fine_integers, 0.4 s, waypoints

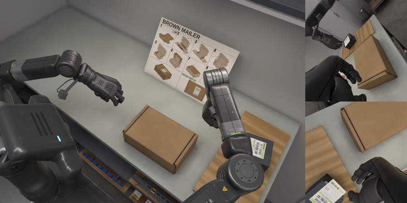R 572 -189 1039, 32 -67 -67, -29 60 -74, 22, tips 15 28 124, 21 65 126, 4 65 125, -12 66 122, -28 68 109. L 372 190 1072, 27 -2 -96, -23 97 -9, 28, tips 15 -17 124, 21 -58 126, 4 -62 125, -13 -51 122, -28 -53 109. Base. Camera 0 -286 1832, 49 37 -79, 62 -79 1
57150,-18896,103945,-6090,26524,-11800,2234,1492,2793,12446,2124,6514,12571,423,6541,12532,-1213,6581,12174,-2754,6805,10894,37174,19028,107188,-3541,28471,-785,2813,1492,-1687,12428,2098,-5784,12570,410,-6218,12547,-1283,-5120,12165,-2789,-5285,10943,0,0,0

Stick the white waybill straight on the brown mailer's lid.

56969,-18921,104064,-6092,26513,-11799,2244,1486,2833,12414,2125,6451,12521,420,6500,12534,-1216,6576,12177,-2770,6810,10891,36970,18997,107282,-3534,28461,-787,2063,1501,-1741,12425,2100,-5063,12580,410,-5354,12553,-1282,-5139,12164,-2786,-5320,10941,56,5,-1
